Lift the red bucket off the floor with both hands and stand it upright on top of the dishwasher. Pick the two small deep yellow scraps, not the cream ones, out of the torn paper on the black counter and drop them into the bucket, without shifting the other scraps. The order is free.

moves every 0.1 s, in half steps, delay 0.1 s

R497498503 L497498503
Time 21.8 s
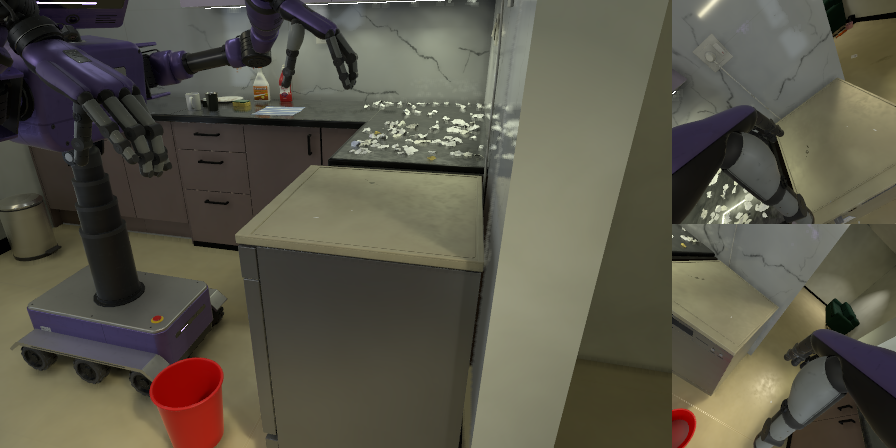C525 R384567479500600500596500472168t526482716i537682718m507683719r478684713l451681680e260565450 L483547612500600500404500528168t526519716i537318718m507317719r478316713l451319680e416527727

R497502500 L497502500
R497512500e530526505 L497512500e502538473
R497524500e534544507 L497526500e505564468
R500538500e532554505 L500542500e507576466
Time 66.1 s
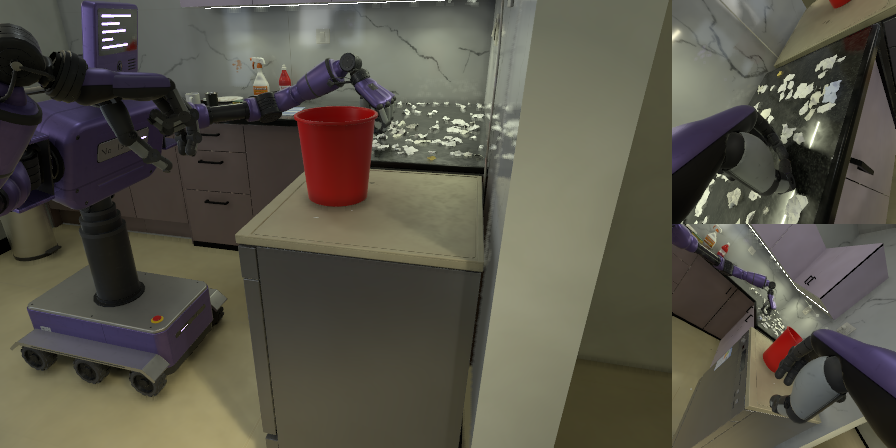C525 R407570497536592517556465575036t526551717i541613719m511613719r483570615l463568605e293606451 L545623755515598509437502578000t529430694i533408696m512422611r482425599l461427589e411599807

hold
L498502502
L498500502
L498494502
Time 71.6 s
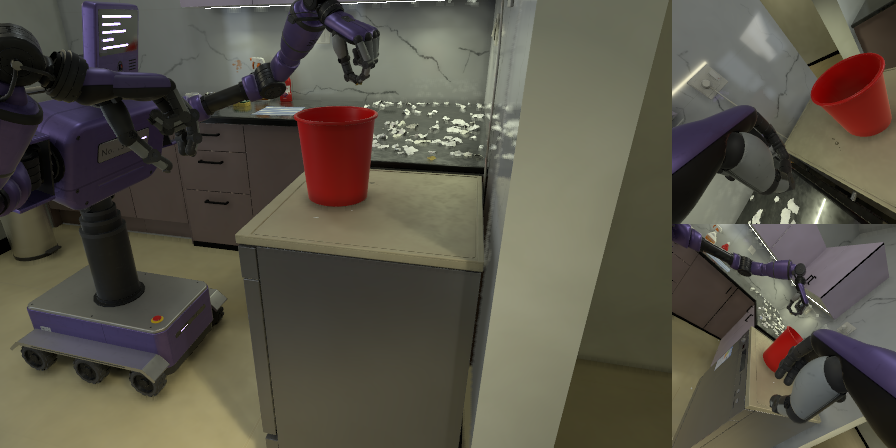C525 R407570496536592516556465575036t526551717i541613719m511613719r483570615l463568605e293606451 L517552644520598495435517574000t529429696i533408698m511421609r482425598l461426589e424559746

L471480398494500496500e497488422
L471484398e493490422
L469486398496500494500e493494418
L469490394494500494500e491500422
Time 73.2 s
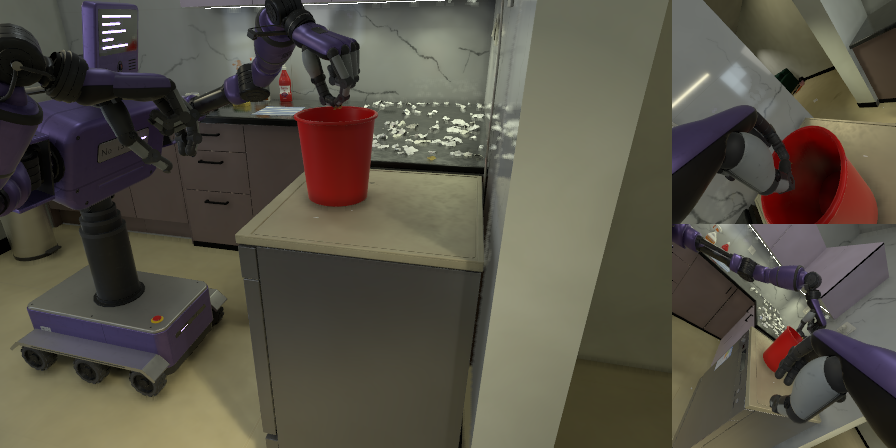C525 R407570496536592516556465575036t526551717i541613719m511613719r483570615l463568605e293606451 L499560572524596490435524572000t529429696i533408698m511421609r482425598l461426589e416557700

Lt501514500i498484500m500502511r500504514l502506510
Lt501516501i497484501m500501513r500502508l501503510
Lt500510501m500500509
Li499498500m500501505r500500504l501500503
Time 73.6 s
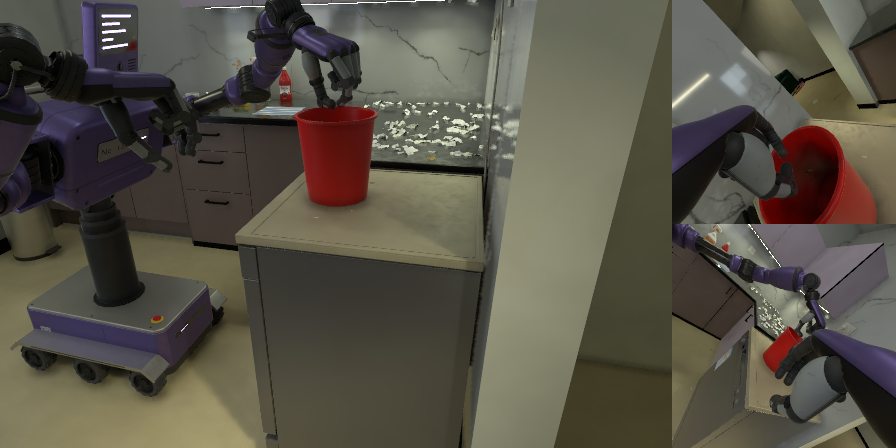C525 R407570496536592516556465575036t526551717i541613719m511613719r483570615l463568605e293606451 L499560572524596489435524572009t530443695i531392698m511424626r482428610l462432601e416557701

Lm500499502l501500503
Li500501500
Lt500499500r500501503
hold
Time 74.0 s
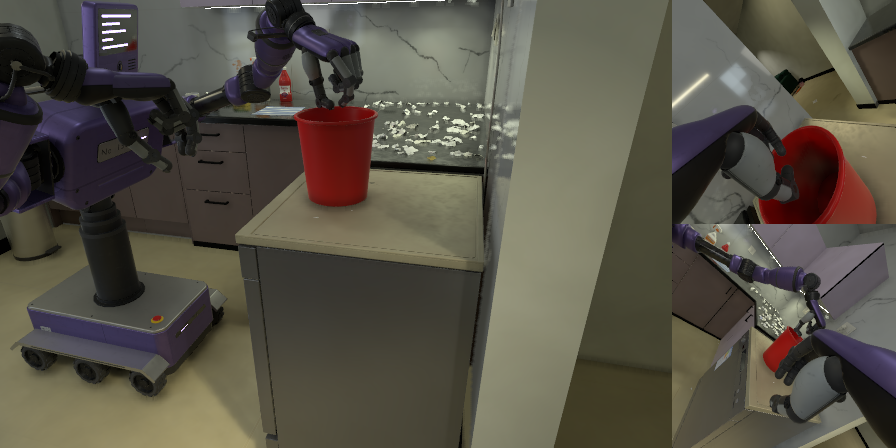C525 R407570496536592516556465575036t526551717i541613719m511613719r483570615l463568605e293606451 L499560572524597489435524572011t529445696i530391698m511424629r482429615l462432605e416557700

hold
hold
hold
L498500502
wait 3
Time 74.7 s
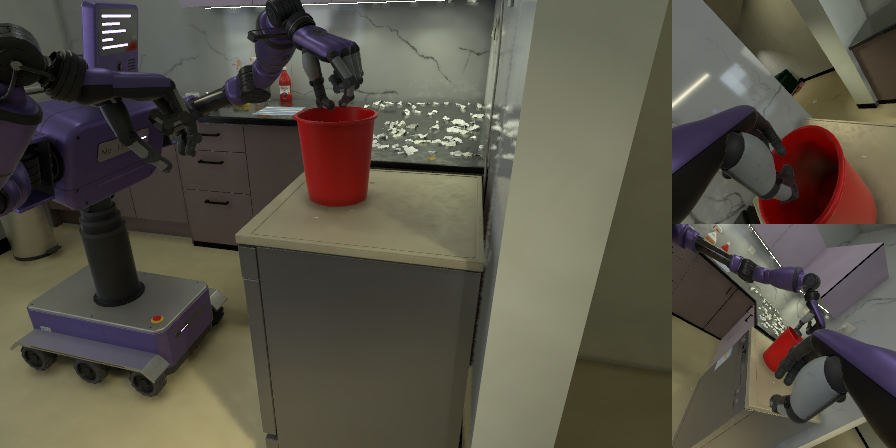C525 R407570496536592516556465575036t526551717i541613719m511613719r483570615l463568605e293606451 L500561572524597489435524572011t530444696i530391698m511424629r482430616l462432605e416557701

hold
L498476506498498500500t500503500i500498500
L502452512496494500500t500505500i499496500e482472482
Re512500504 L512430528494488502500t500505500i499496500e476464482
L523426542490482502500i499497500e482470488
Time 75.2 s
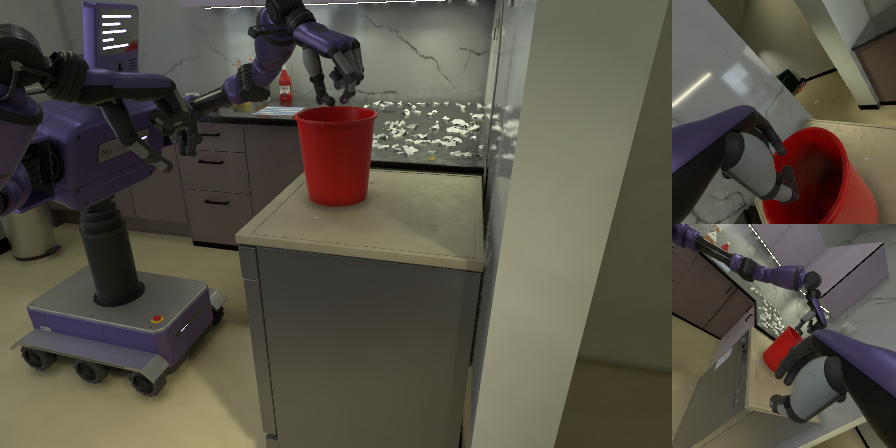C525 R407570496536592516556465575036t526551717i541613719m511613719r483570615l463568605e293605451 L501554573524596488433525570016t529448696i530388698m511424630r482430616l462432605e413551700

L545444561484476504500t499504500i499496500
L563470573482470504500t500502500i500498500
L573494577480470504500t500503500i500498500
L573510575478470504500t500502500i500499500
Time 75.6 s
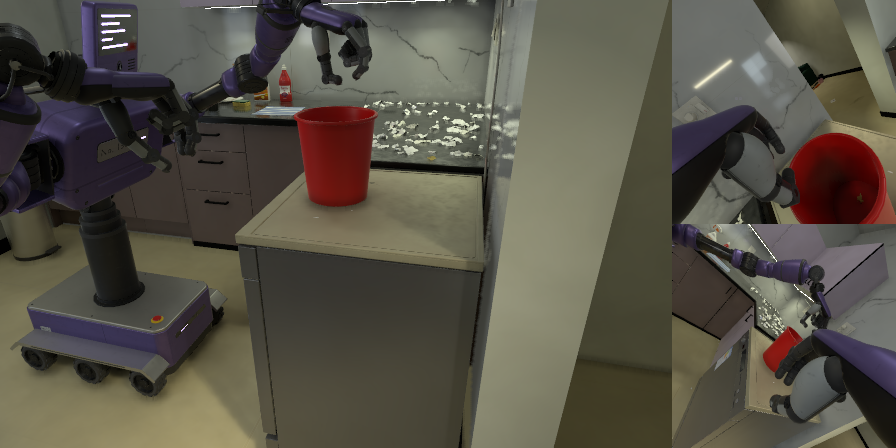C525 R407570496536592516556465575036t526551717i541613719m511613719r483570615l463568605e292605451 L511544586523596482420529552022t529452696i529384698m511424630r482430616l462432605e415550708

L573522573478470506500e528540538
L575536573480470508500e524542532
L575544569482472508500e522544522
L573550565482472508500e520548516
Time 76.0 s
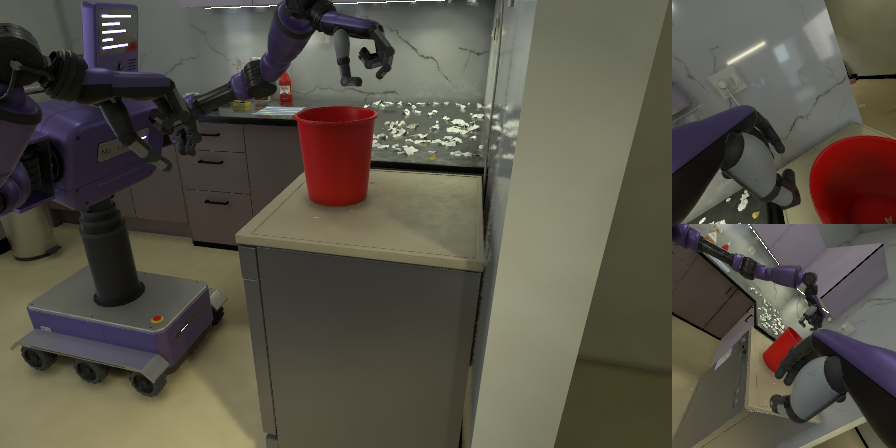C525 R407570496536592516556465575036t526551717i541613719m511613719r483570615l463568605e292605451 L528549601524593471409532527024t529453696i529383698m511424630r482430616l462432605e421558720

L573552561482472508500e516546510
L571556559482472508500e514542506
L571560557482472508500
L569562559482470508500
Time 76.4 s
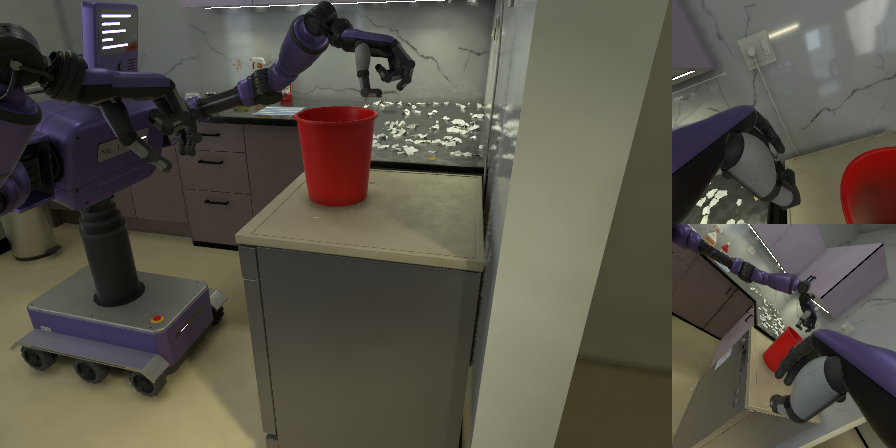C525 R407570496536592516556465575036t526551717i541613719m511613719r483570615l463568605e293606451 L544561613525589463404528503024t529453696i529383698m511424630r482430616l462432605e425566727

L565560557484470510500
L563562557486470510500
L561564555486470508500
L561568559488468508500
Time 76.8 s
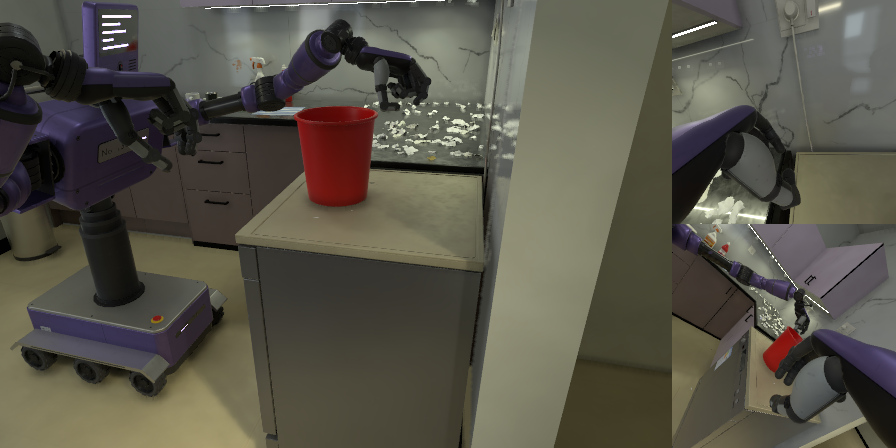C525 R407570496536592516556465575036t526551717i541613719m511613719r483570615l463568605e293605451 L560574625527586457404519478024t529453696i529383698m511424630r482430616l462432605e427573728

L559566561488468508500
L555564559490468508500
L551564563492466508500e491508446
L547564563494466506500e489506444
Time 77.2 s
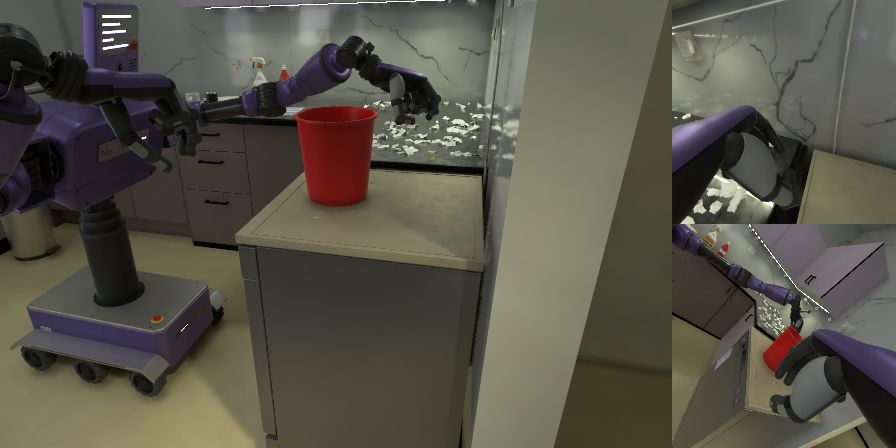C525 R407570497536592516556465575036t526551717i541613719m511613719r483570615l463568605e292605451 L574589638530584455411508455024t529453696i529383698m511424630r482430616l462432605e427577725

L539562562496470504500
L531566556498472504500
L521564544500478502500
L512556530502484500500
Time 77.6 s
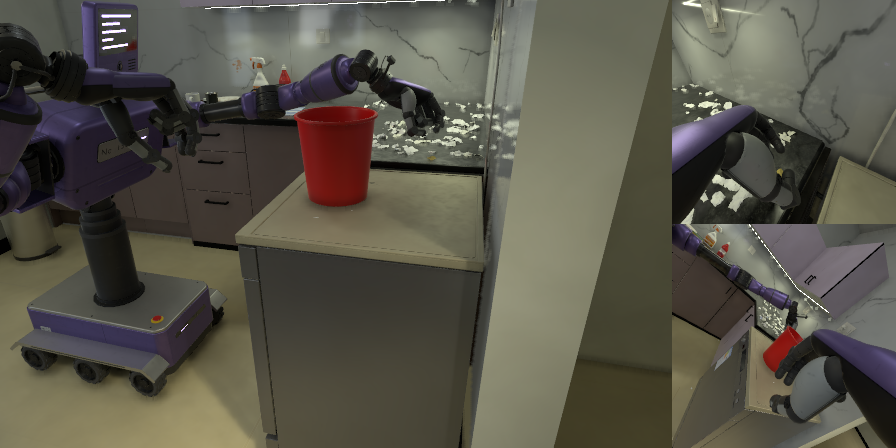C525 R407570496536592516556465575036t526551717i541613719m511613719r483570615l463568605e292605451 L583603651535584458422501438024t529453696i529383698m511424630r482430616l462432605e427580722

L502544518
L496532508502496498500
L494518502
hold
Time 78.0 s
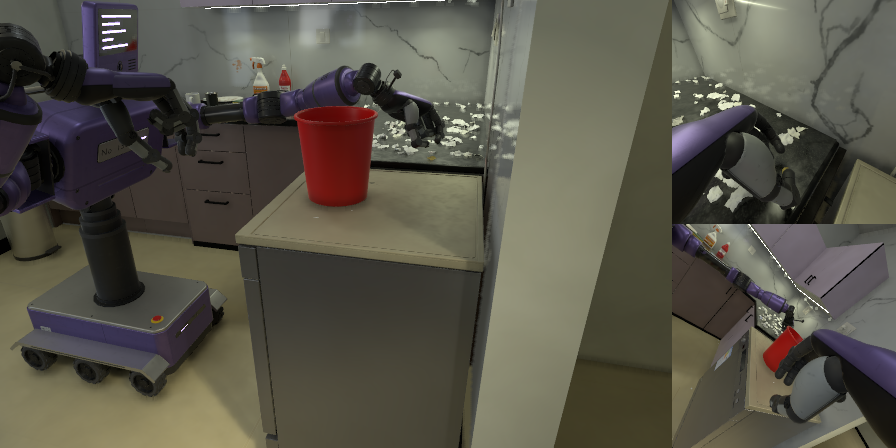C525 R407570497536592516556465575036t526551717i541613719m511613719r483570615l463568605e292605451 L585613655538584460426502433024t529453696i529383698m511424630r482430616l462432605e428585723

hold
hold
L490508498502506502500
L488520492506512504500
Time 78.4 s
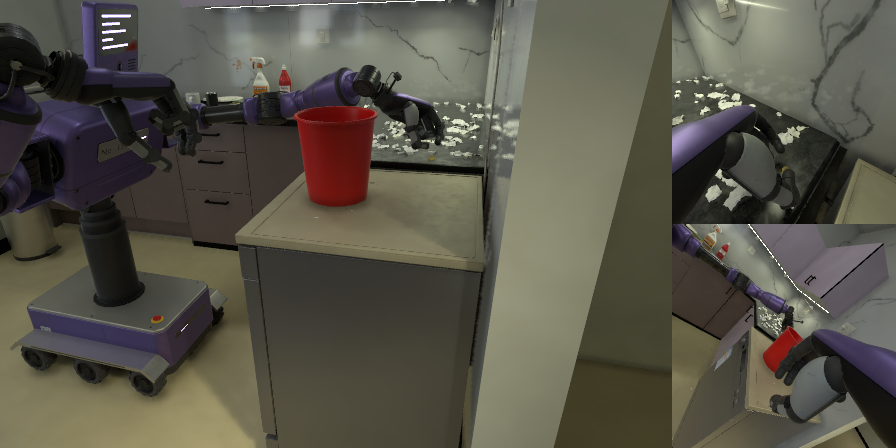C525 R407570496536592516556465575036t526551717i541613719m511613719r483570615l463568605e292605451 L585613654537584460425502434024t529453696i529383698m511424630r482430616l462432605e428585723

L492528494508516504500
L494526500508518504500
L492524504506516504500
L490522504504512502500
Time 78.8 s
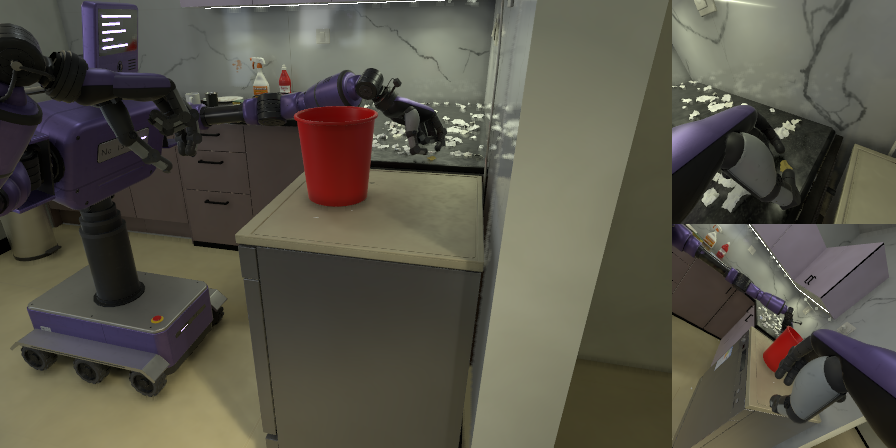C525 R407570496536592516556465575036t526551717i541613719m511613719r483570615l463568605e292605451 L585619653528588462417502444024t529453696i529383698m511424630r482430616l462432605e428585721

L490518502504506500500
L492514502502500500500
hold
L490498502500500500500
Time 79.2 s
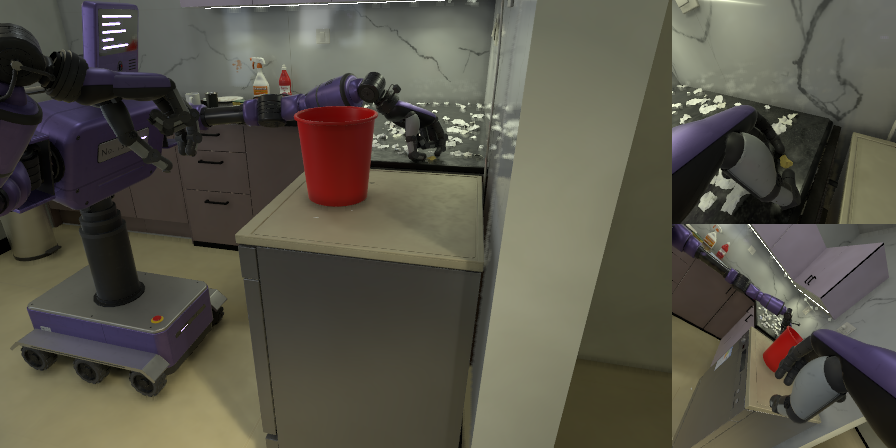C525 R407570496536592516556465575036t526551717i541613719m511613719r483570615l463568605e292605451 L584623653526589462415502447024t529453696i529383698m511424630r482430616l462432605e428586720

hold
hold
hold
hold
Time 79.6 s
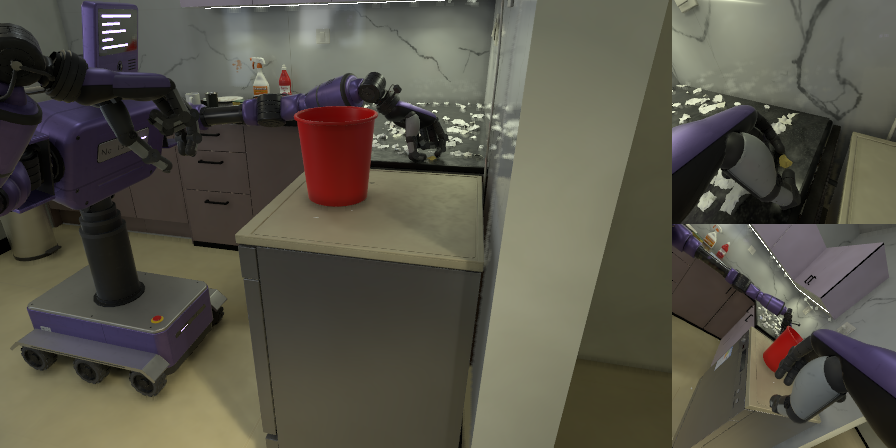C525 R407570496536592516556465575036t526551717i541613719m511613719r483570615l463568605e292605451 L584623653525589463415502447024t529453696i529383698m511424630r482430616l462432605e428586719

L492500506
hold
hold
hold
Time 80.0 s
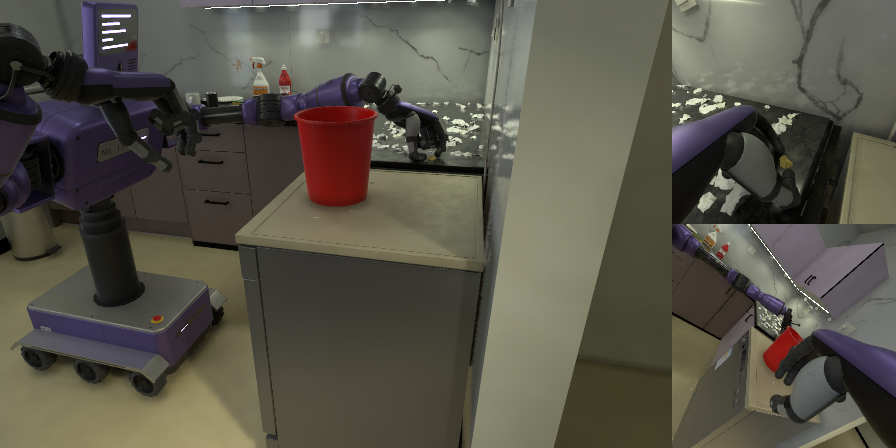C525 R407570496536592516556465575036t526551717i541613719m511613719r483570615l463568605e292605451 L585623653525589463415502447024t529453696i529383698m511424630r482430616l462432605e428586719

L490498502t500498500i500504500
Lt500490500i500505500
L490502502i500505500
L490506502t500496500i500505500
L490508502t500499500i500505500
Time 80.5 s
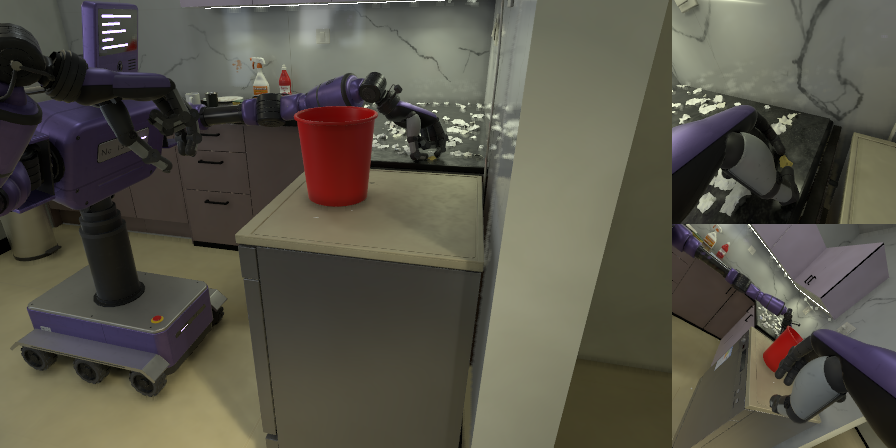C525 R407570496536592516556465575036t526551717i541613719m511613719r483570615l463568605e292605451 L585623654525589463415502447012t529445696i529388698m511424629r482430616l462432605e427586718

hold
Lt500499500i500503500
Lt501498499i501505498m500500499r500500498l501500498
Lt501492497i502510496m500500494r500500495l501499495
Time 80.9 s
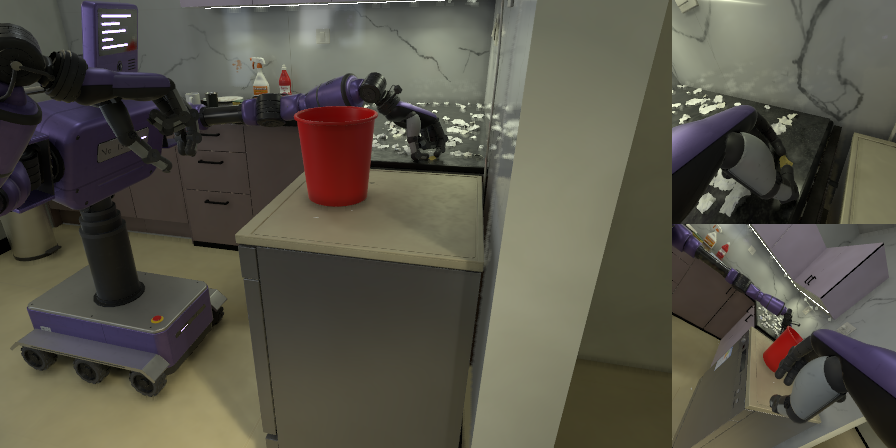C525 R407570496536592516556465575036t526551717i541613719m511613719r483570615l463568605e292605451 L585624654525589463415502447010t530444695i530392697m511424629r482430615l463432604e427586718

Lt501488496i502514494m500501494r500500495
Lt500489497m500500494r500500495l501499496
Lt500492498i501507498m500500494r500499495l501499496
Lt500495500i501505500m500500495r500499495l501499496
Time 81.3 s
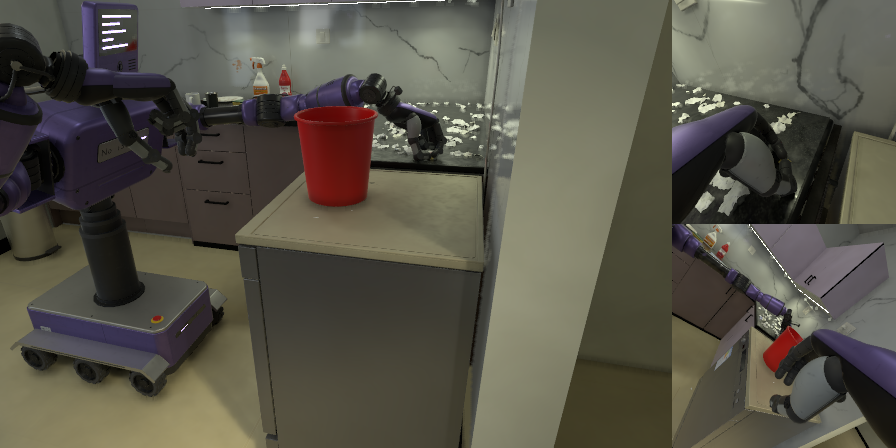C525 R407570496536592516556465575036t526551717i541613719m511613719r483570615l463568605e292605451 L585624653525589463415502447000t531431691i532405692m511424620r483429608l463430598e428586718

Lt500495500i501505500m500500495r500499495l501499496
Li500504501m500500495r500499495l500499496
Lt499495500i500505500m500499495r500499495l500499496
Lt500494499i501506499m500499496r499499496l500499496
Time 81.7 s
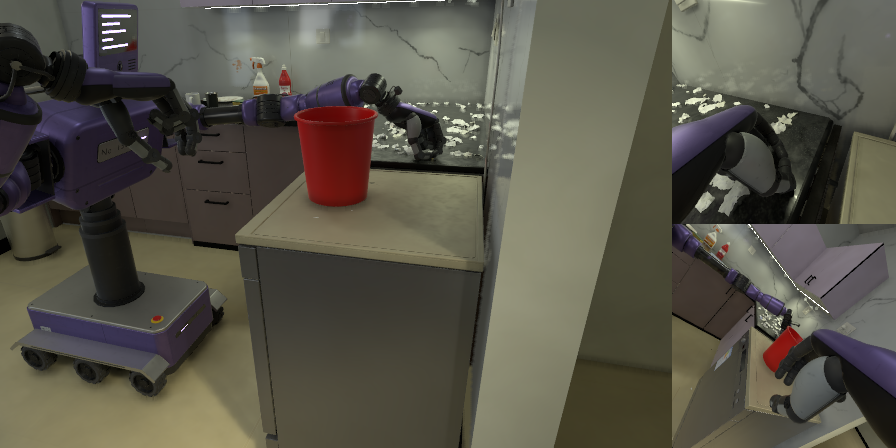C525 R407570496536592516556465575036t526551717i541613719m511613719r483570615l463568605e292605451 L585624653525589463415502447000t531429692i532408694m512424613r483428602l462429592e428586718

Lt500491498i501509497m500498497r499498497l500499497
Lt500491497m500498498r499498498l500498498
L488500504t501490497i502510496r500497498
L488498504
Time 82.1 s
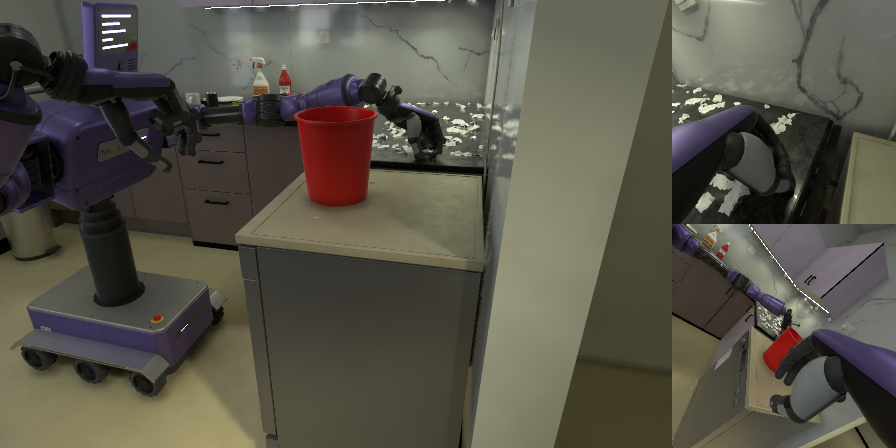C525 R407570496536592516556465575036t526551717i541613719m511613719r483570615l463568605e292605451 L585624653525589463415502447000t531428693i532408695m512422610r482426598l461426589e428586719

hold
Lt501489496i502511495r499499499
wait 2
L490496504
L488494504
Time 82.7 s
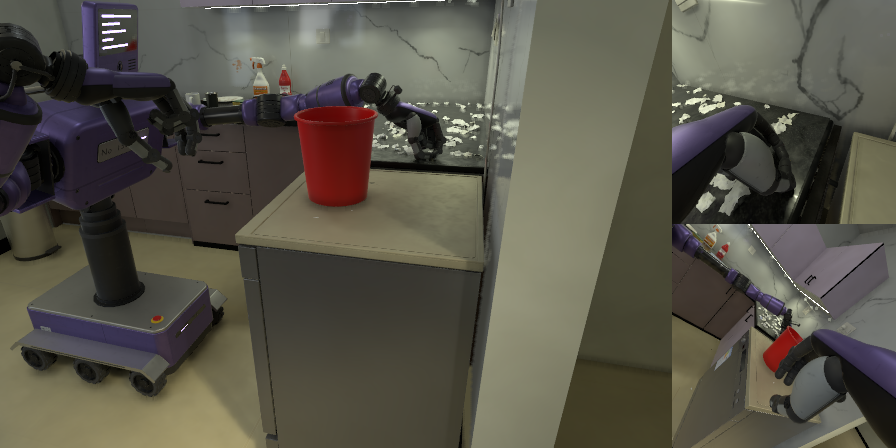C525 R407570496536592516556465575036t526551717i541613719m511613719r483570615l463568605e292605451 L585624653525589463415502447000t531428694i533408696m512422610r482425598l461426589e427586718

L488488502
L488482504t500490496i501510495
L484474504500500500500t500492497i501508496m500499499
L482468506t500491496i501509495
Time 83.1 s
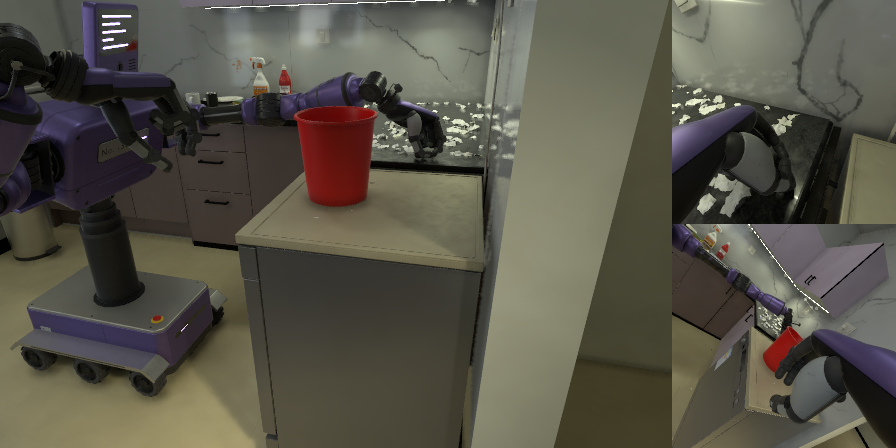C525 R407570496536592516556465575036t526551717i541613719m511613719r483570615l463568605e292605451 L585621653525589462415502447000t530429694i532408696m512422610r482425598l461426589e427584717

L482464506t501489496i502511495
L480464506t501488495i502512494
L482478506
Lm500500501
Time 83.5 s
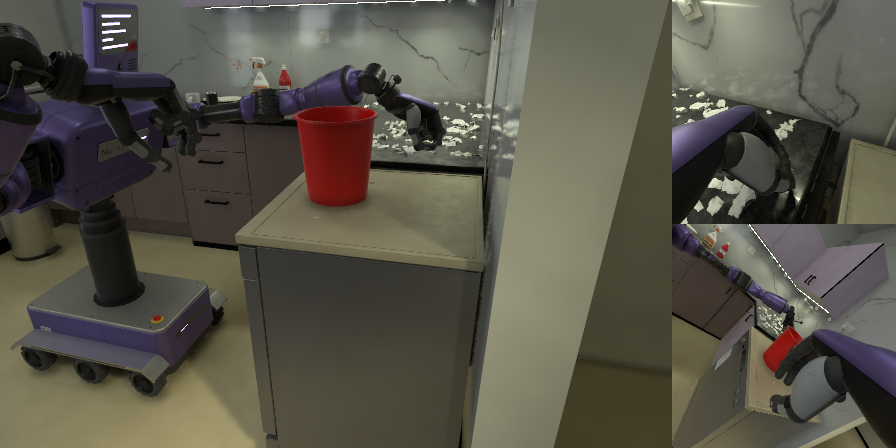C525 R407570496536592516556465575036t526551717i541613719m511613719r483570615l463568605e292605451 L584614654525589463415502447000t530428694i532408697m512421609r482425598l461426589e426580717

Lt501490496i502510495m500500499r500498498l500500499
L486500504500500500500t500495498i501505498m500499496r500498496l499499497
Lt500500499i501500500
L486496504t499502500i500498500m499500500r501500500l501500500
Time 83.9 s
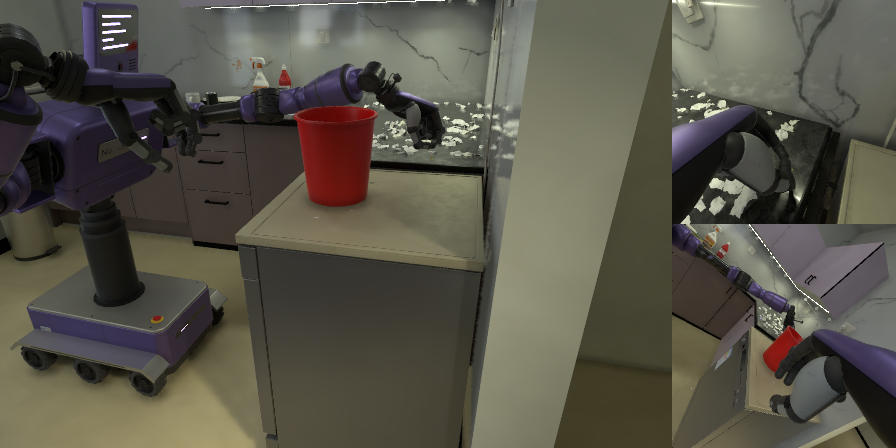C525 R407570496536592516556465575036t526551717i541613719m511613719r483570615l463568605e292605451 L584614654525590463415502447000t530429695i532408697m512420606r482423595l460425587e426580716

Lt500502500i500498500m500502506r501502505l502502504
Lt500501500m500503509r500503507l502503506
Lt501496498i501504498m500502509r500503507l501503506
Lt501490496i502510495m500501504r500501504
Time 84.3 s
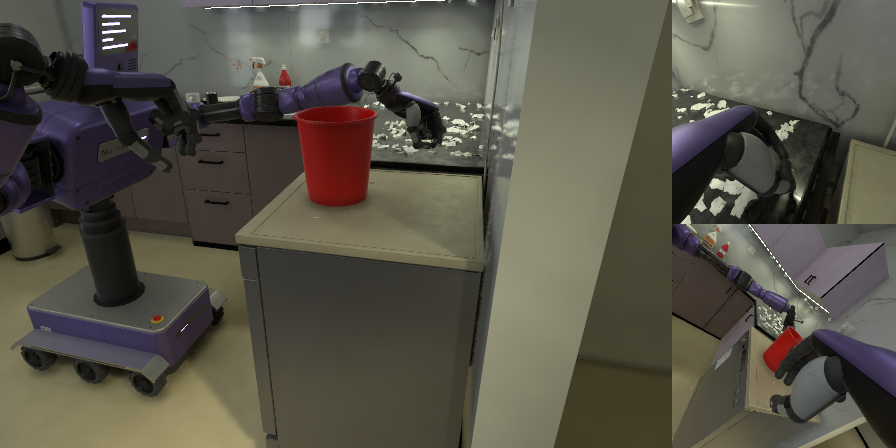C525 R407570496536592516556465575036t526551717i541613719m511613719r483570615l463568605e292605451 L584614654525590463415502447000t530431695i532406697m511423613r483426601l461428591e426579715

L482502504500500502500i501508496m500500502e448436365
R498500502 L482504502t500499499i500500499m500500504r500501503l501500503e450436365
L470504496t499508501i498491501m500501509r500504506l500499505e465466406
L476500502t499511502i498488502m499500508r500504507l499499506e494512468
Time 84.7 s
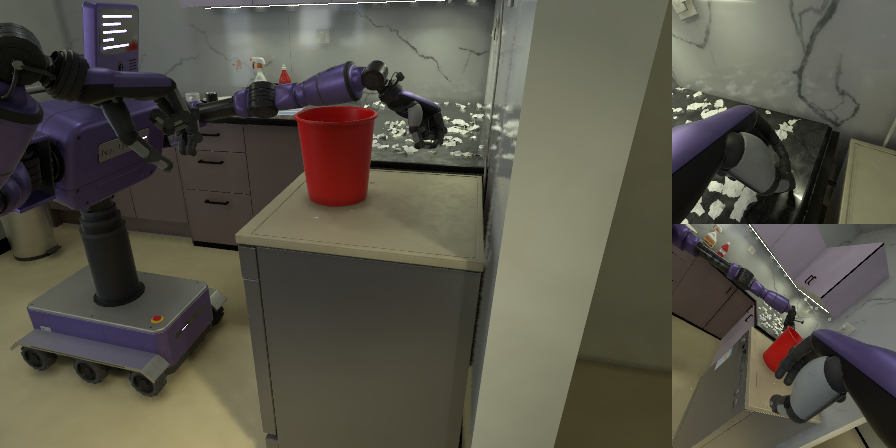C525 R407570496535592516556465575036t526551717i541613719m511613719r483570615l463568605e292605451 L584615653521590461414498450000t530429694i533407696m511423619r483428605l462429596e419568698

Lm499498506r500503506l500500503e510530500
Re522508506 L482504506t500503501m500500504r500500504l500500503
L478500504502498498500m500500503r499498504l502503504
Lm500501503l502503504
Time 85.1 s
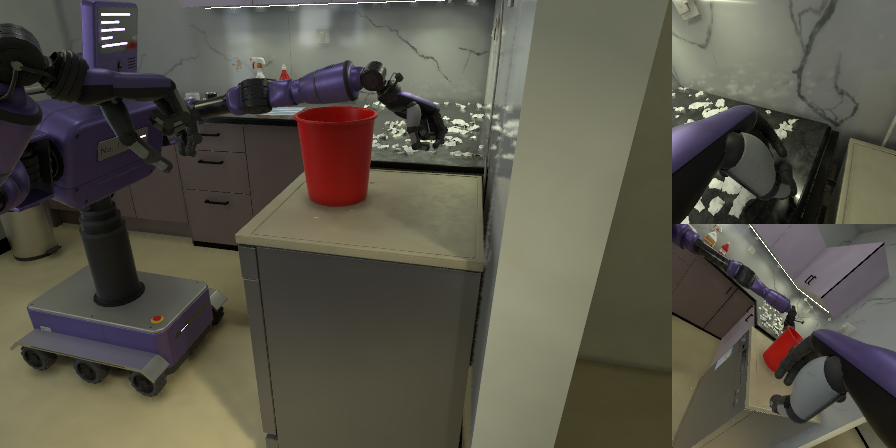C525 R407570497536592516556465575036t526551717i541613719m511613719r483570615l463568605e293606451 L584614650523589462414501450003t529439696i531395698m511423628r483431613l461429601e417568693

Lt500499500l501501501
Ll501500501
L484506524
hold
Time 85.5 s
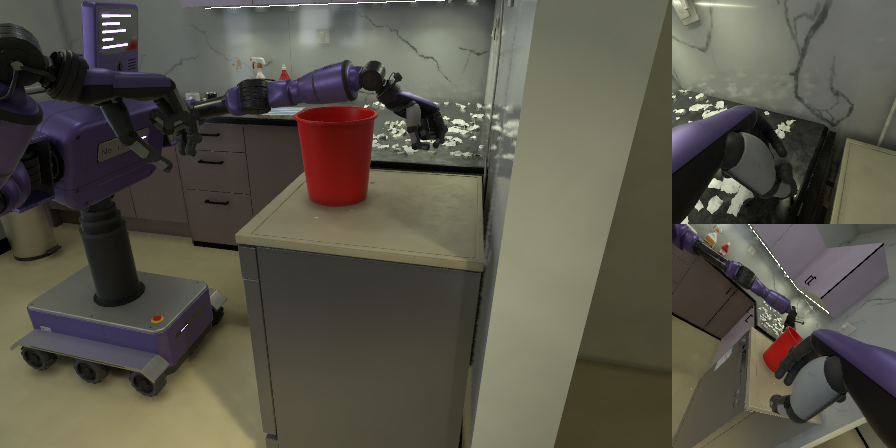C525 R407570496536592516556465575036t526551717i541613719m511613719r483570615l463568605e293605451 L584614653524590464416501447002t529438696i531395698m511424629r483430615l463431604e417568694

L484500510t500499500
L476490500498502498500e516522518
L499542614498482506500e547560603
L480494516498500496500e556566625
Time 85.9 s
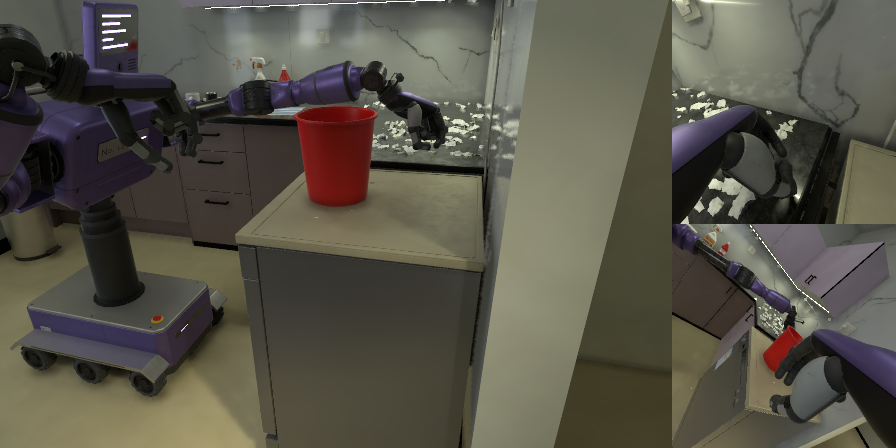C525 R407570497536592516556465575036t526551717i541613719m511613719r483570615l463568605e293605451 L584614654524590463416500446002t529438696i531395698m511424629r483429616l463431605e420571701

L472484472496512494500
R498500500 L456470458498514496500
L468476496
L482500524
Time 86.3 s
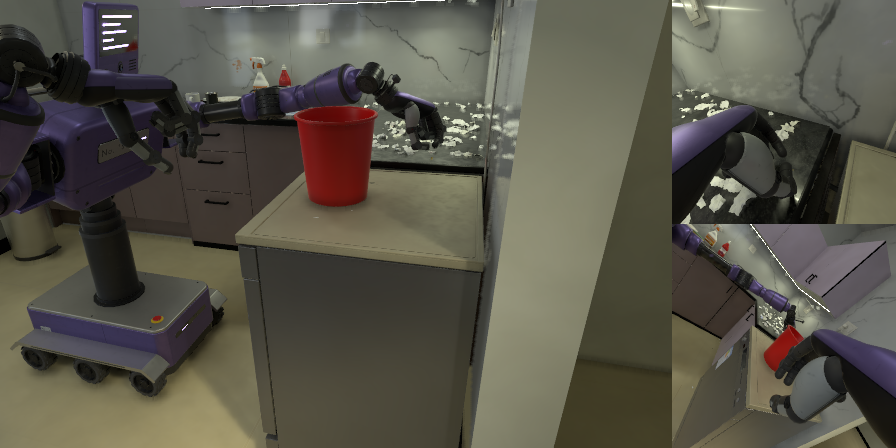C525 R406570495536592517556465575036t526551717i541613719m511613719r483570615l463568604e292606451 L582612652528589464416505446002t529437696i531395698m511424630r483429616l463431605e428579723

L486508516
L484500502498504504500
L486490504
hold
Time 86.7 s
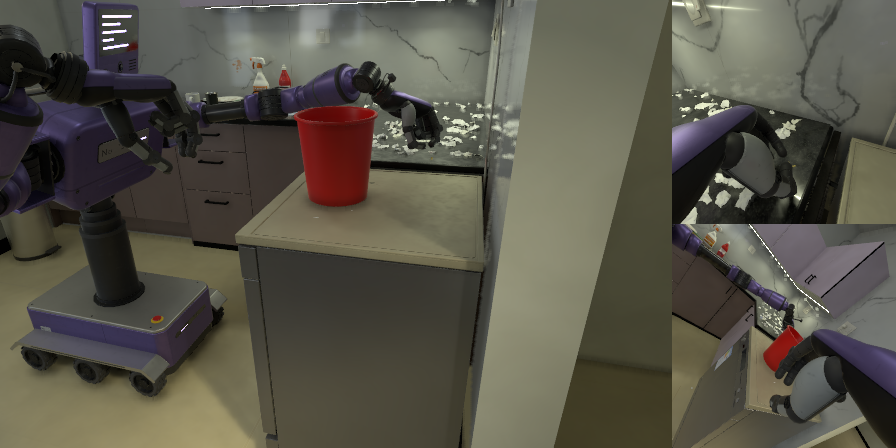C525 R407570496536592517556465575036t526551717i541613719m511613719r483570615l463568604e293606451 L580613655527589463415503447002t529437696i531395698m511424630r483429616l463431605e428581729

hold
L494502500m499500500
hold
hold
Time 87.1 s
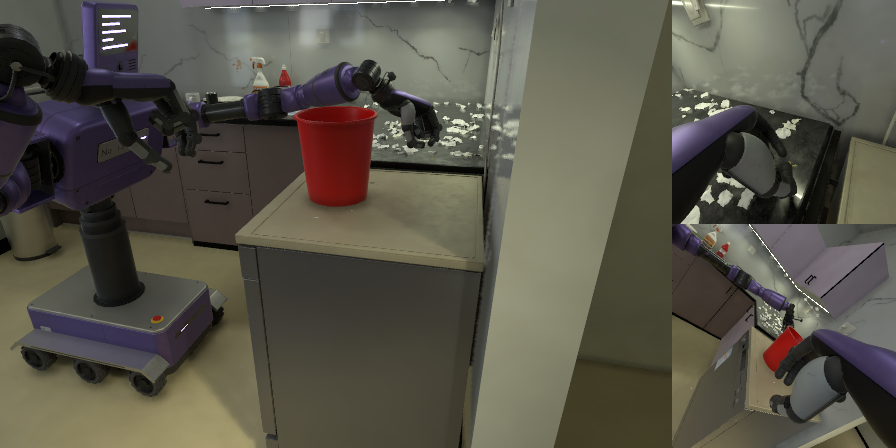C525 R407570496536592516556465575036t526551717i541613719m511613719r483570615l463568604e293606451 L580613655525589463415502447001t529437696i531395698m510424630r483429616l463431605e428581728

Li501500500
L496502500t500505500i500495500
L498510494496500498500
L500516490494500496500t500507500i499494500
